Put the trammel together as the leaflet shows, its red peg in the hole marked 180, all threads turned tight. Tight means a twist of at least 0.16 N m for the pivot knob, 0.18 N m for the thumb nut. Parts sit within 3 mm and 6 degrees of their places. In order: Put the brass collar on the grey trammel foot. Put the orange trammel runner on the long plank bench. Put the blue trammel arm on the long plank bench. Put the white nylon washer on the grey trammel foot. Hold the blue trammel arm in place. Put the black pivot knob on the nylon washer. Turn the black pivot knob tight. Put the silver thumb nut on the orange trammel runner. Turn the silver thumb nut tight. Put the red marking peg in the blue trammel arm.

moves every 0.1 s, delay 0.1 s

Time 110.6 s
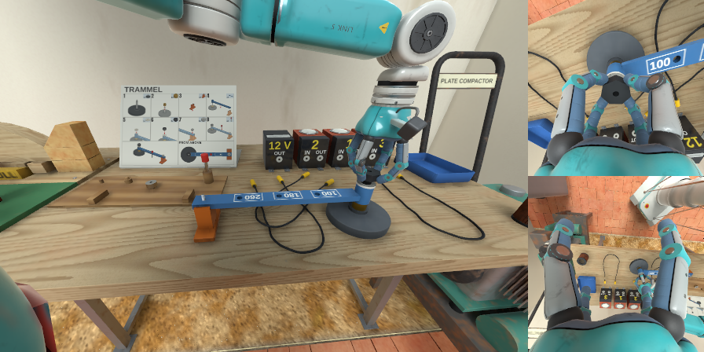C528 R606467262499600500418499558126t500427623i572500623m500572623r428500623e625446200 L555541331500600500414500449033t500523623i523500623m500477622r477500623e482476330 E536528

L500497500500501500500
hold
Lt500484493i477500489m501522489r522500489
Lt500495498i492500497m500508497r508500497
L500496500t500501500i501500500m500499500r499500500
Lt500502500i502500500m500498500r498500500
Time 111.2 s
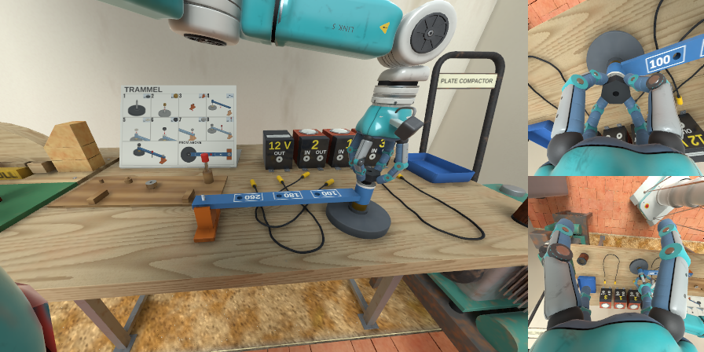C528 R606467262499600500418499558126t500427623i572500623m500572623r428500623e625446200 L555541331500600500413500450034t500524623i524500623m500476623r476500623e482476330 E536528

L500495499t500503500i502500500m500497500r497500500
L499488499t500503500i503500500m500496500r497500500
L498480499t500504500i505500500m500496500r495500500
L490467501500497500500i504500500m500496500
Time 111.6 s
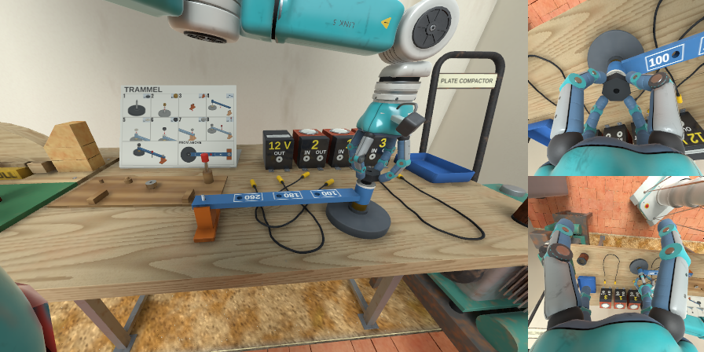C528 R606467262499600500418499558126t500427623i572500623m500572623r428500623e625446200 L555538331500600500413500450042t500528623i527500623m500473623r473500623e482474330 E536528

L480456503500493500500
L466455507500484500500
L454462509500475500500
L446471511500465500500
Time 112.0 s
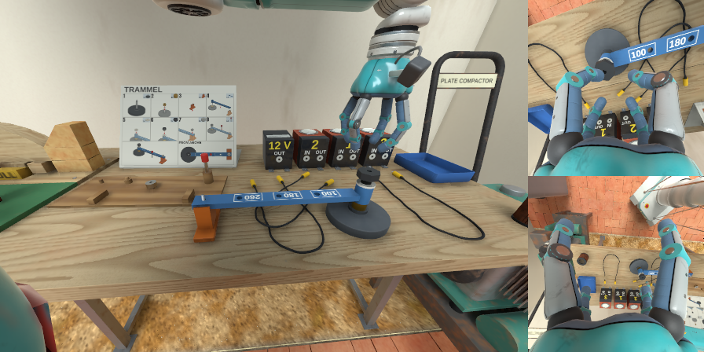C528 R606467262499600500418499558126t500427623i572500623m500572623r428500623e625446200 L544522334500600500423500436048t500531623i530500623m500470623r470500623e468464337 E536528

L442478512500458500500e445480513
L440486512500455500500e443484509
L440491512500454500500
L439497512499453500500
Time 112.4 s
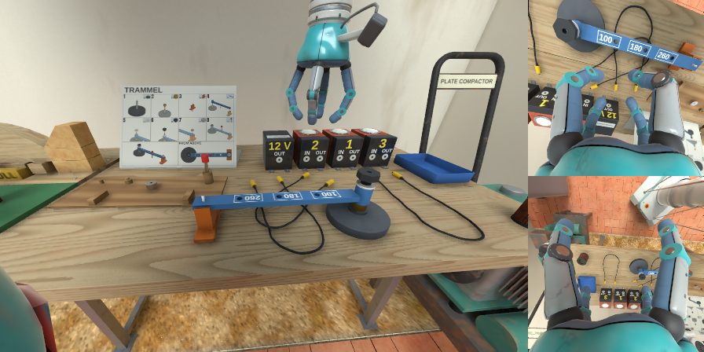C528 R606468262499600500418499558126t500427623i572500623m500572623r428500623e625447200 L520514339501600501473501404048t500531623i531500623m500469623r469500623e443458341 E536528

L439499512499454500500
L439501512500454501500
L439503512500454501500
L439506512500454500500
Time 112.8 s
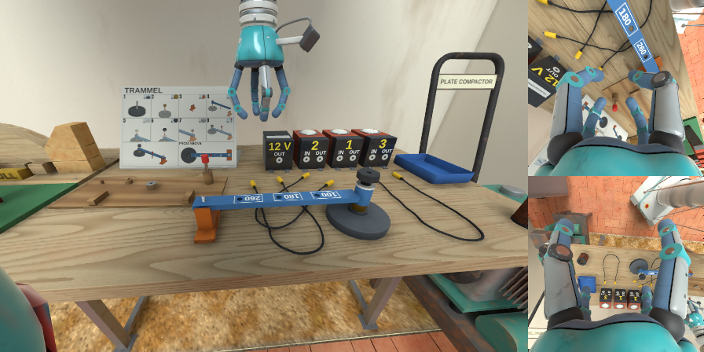C528 R606468262499600500418499558126t500427623i572500623m500572623r428500623e625447200 L494515345500600500541500409048t500531623i531500623m500469623r469500623e418456337 E536528

L439508512500454500500
L440509512500454500500e453493474
L441511512500454500500e457493472
L442513512500455500500e461494471
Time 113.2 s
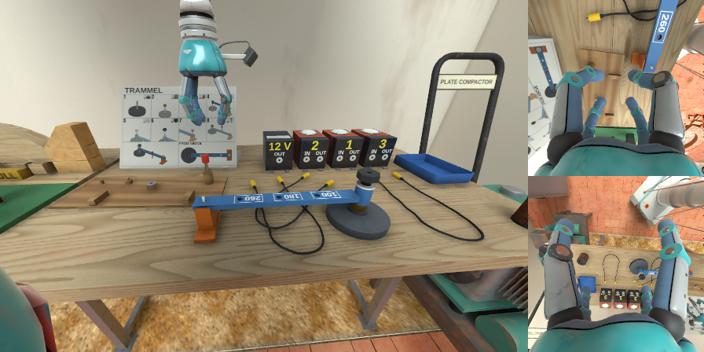C528 R606468262499600500418499558126t500427623i572500623m500572623r428500623e625446200 L468519351501600500589500455048t500531623i531500623m500469623r469500623e397454326 E536528

L441516512500458500500
L443519513500465500500
L445523512500473501500
L448530511500484501500
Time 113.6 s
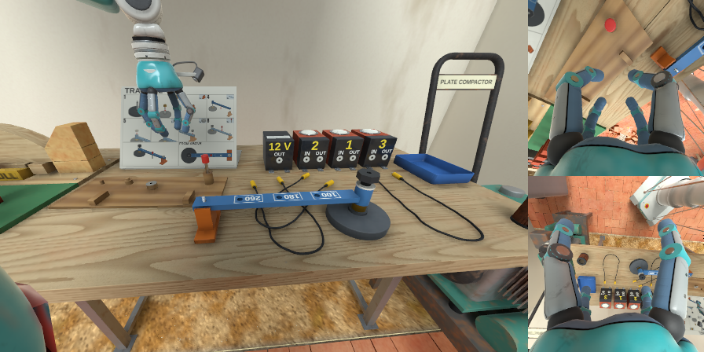C528 R606468262499600500418499558126t500427623i572500623m500572623r428500623e625447200 L443527356501600500599499511048t500531623i531500623m500469623r469500623e384452315 E536528

L453536511500492500500
L463541509
L473543506
L486536503
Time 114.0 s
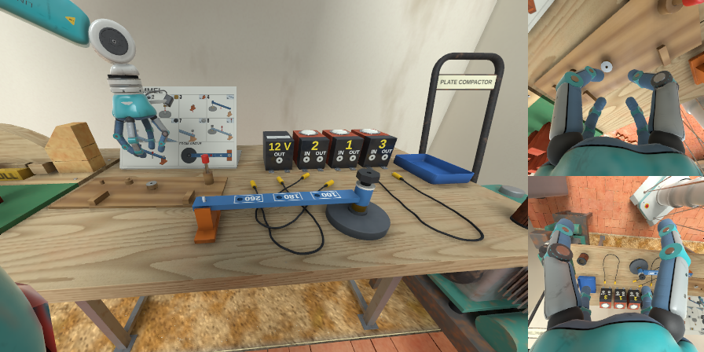C528 R606468262499600500418499558126t500427623i572500623m500572623r428500623e625447200 L425544360500600500597500522048t500531623i531500623m500469623r469500623e382455313 E536528

L495525501
L499512500
L499503499
hold
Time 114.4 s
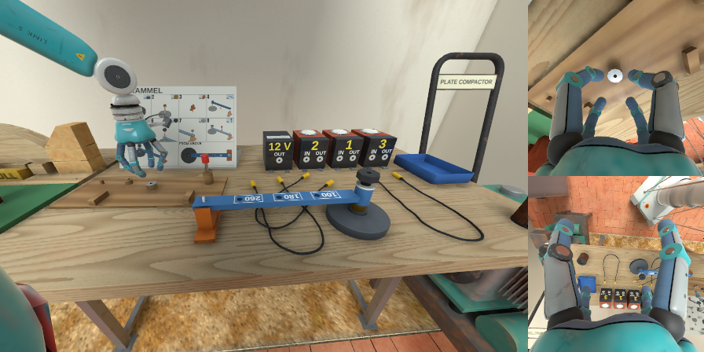C528 R606468262499600500418499558126t500427623i572500623m500572623r428500623e625447200 L422553361500600500598500522048t500531623i531500623m500469623r469500623e383457315 E536528

hold
hold
hold
L501499500
hold
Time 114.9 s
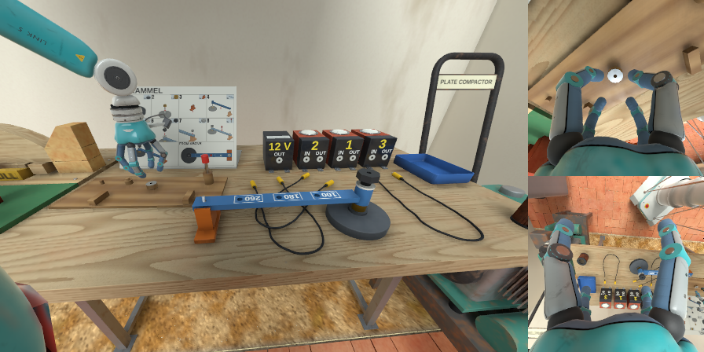C528 R606468262499600500418499558126t500427623i572500623m500572623r428500623e625447200 L423553361500600500598500522048t500531623i531500623m500469623r469500623e384457316 E536528

hold
hold
L499504500t500497500i496500499m500503500r503500500
L499511500t500490497i486500495m500513496r513500496
L499518500t500497499i495500499m500504499r505500499
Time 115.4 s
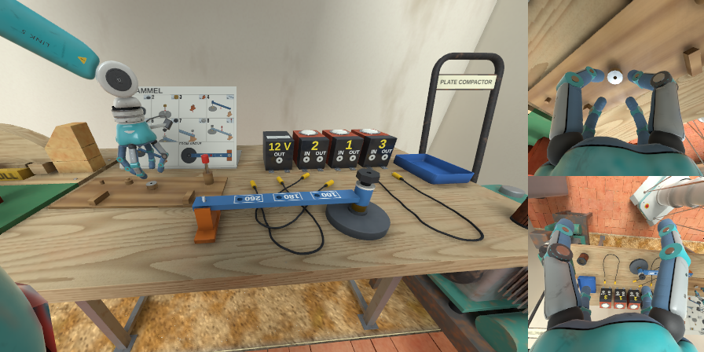C528 R606468262499600500418499558126t500427623i572500623m500572623r428500623e625447200 L423556361500600500598500522040t500527623i526500622m500473622r473500622e384458317 E536528

L499521500t500501501i502500501m500498501r499500501
L499519500r495500502
L499514500t500502501
L500507499t500501500
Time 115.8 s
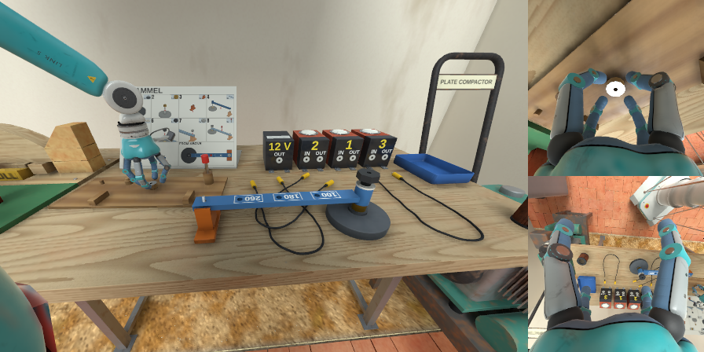C528 R606468262499600500418499558126t500427623i572500623m500572623r428500623e625447200 L422564361500600500598500522042t500528623i527500623m500472623r473500623e386462320 E536528

L500502499
hold
hold
Lt500496500i496500500m500504500r504500500
Lt500495500r505500500
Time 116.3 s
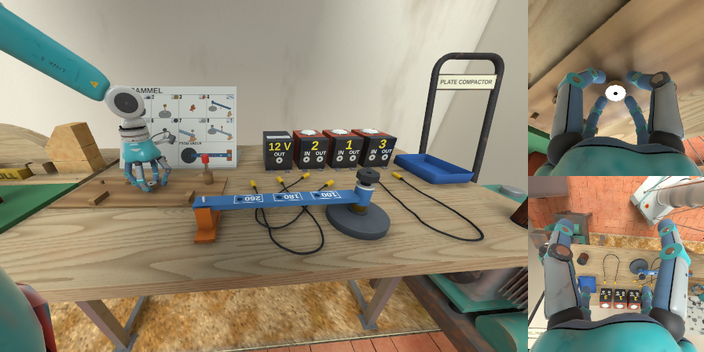C528 R606468262499600500418499558126t500427623i572500623m500572623r428500623e625447200 L423565361500600500598500522042t500527623i527500623m500472623r473500623e386462320 E536528

Lt500495500i495500500m500505500r505500500
Lt500495500i495500500m500505500r505500500
Lt500495500i495500500m500505500r505500500
Lt500495500i495500500m500505500r505500500
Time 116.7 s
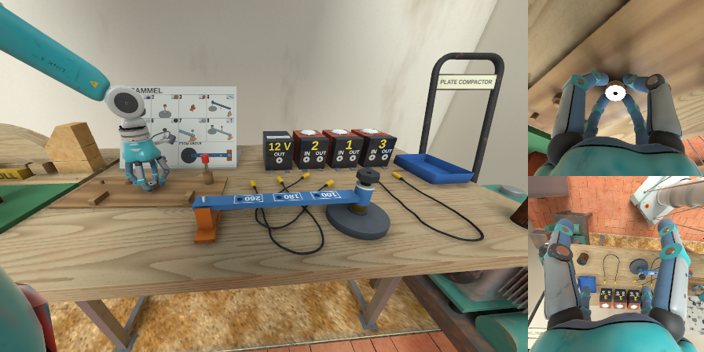C528 R606468262499600500418499558126t500427623i572500623m500572623r428500623e625447200 L423565361500600500598500522029t500521623i521500623m500478623r479500623e386462320 E536528

Lt500495500i495500500m500505500r505500500
Lt500495500i495500500m500505500r505500500
Lt500498500i499500500m500501500r501500500
Lt500494496i491500495m500510495r510500495
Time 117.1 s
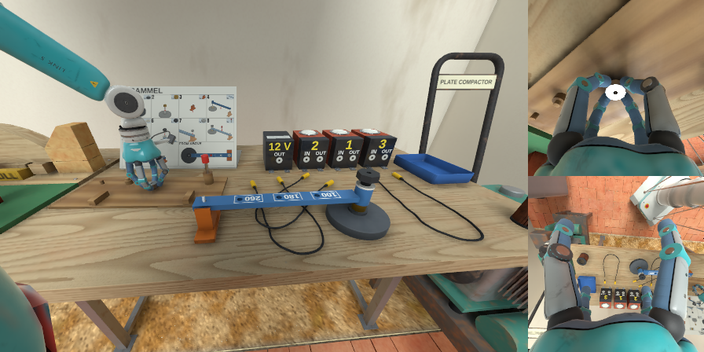C528 R606468262499600500418499558126t500427623i572500623m500572623r428500623e625447200 L423565361500600500598500522023t500517624i518500624m500480624r481500624e386462320 E536528

Lt500488493i483500490m500518490r518500490
Lt500484491i477500487m500523487r523500486
L499497499t500485492i479500488
L500488499
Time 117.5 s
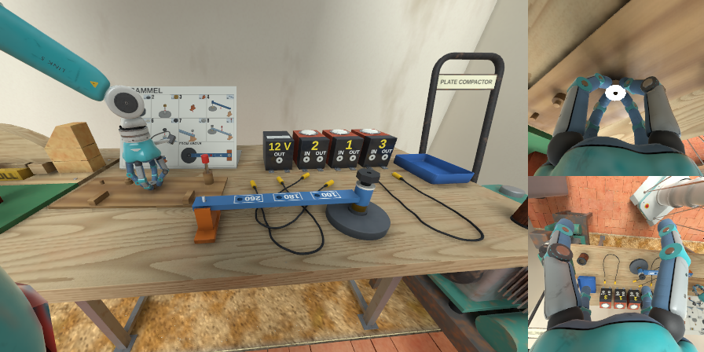C528 R606468262499600500418499558126t500427623i572500623m500572623r428500623e625447200 L422565361500600500598500522020t500516622i517500622m500482623r483500623e386462320 E536528

L500477500500499500500t500486492r522500488
L502462498500496500500
L505450495500490500500
L510444490500477500500
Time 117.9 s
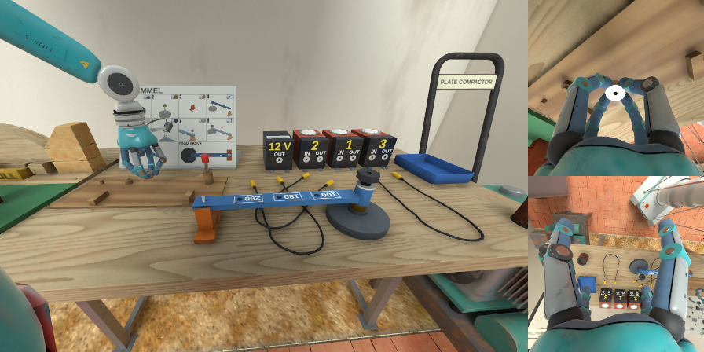C528 R606468262499600500418499558126t500427623i572500623m500572623r428500623e625447200 L424550360500600500596500529020t500516622i517500622m500482623r483500623e383456314 E536528

L515445485500464500500
L520449482500456500500
L525454480500452500500
L529459477500451500500
